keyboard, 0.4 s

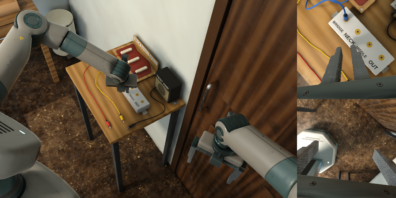R 236 862 343, 0 100 0, 87 0 -49, 128. L -73 1048 799, 2 93 36, 100 0 -3, 20. Base. Camera 1135, 3 81 58, 100 -4 0

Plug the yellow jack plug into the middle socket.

L> a3 r1 s49 k21 q10 l2
